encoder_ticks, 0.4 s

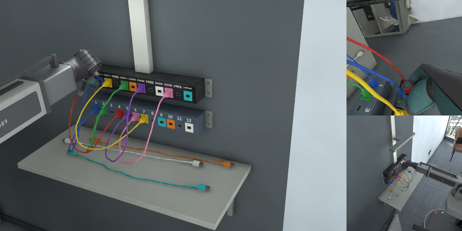R joints -1 92 101 47 -53 -114, 768 124 270, 70 1 -71, 8 99 9, 0, tips 14 36 122, 17 60 122, 7 33 70, -8 29 63, -17 31 56. Torso joints 688. Base. Camera -254 -810 820, 76 45 -46, 49 -87 -5
2037,3100,101,2588,1441,753,0,14,36,122,17,60,122,7,33,70,-8,29,63,-17,31,56,688,0,0,2048

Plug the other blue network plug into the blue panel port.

2042,3105,108,2584,1398,692,0,17,53,116,18,47,118,7,33,71,-8,29,63,-17,31,57,688,0,0,2048
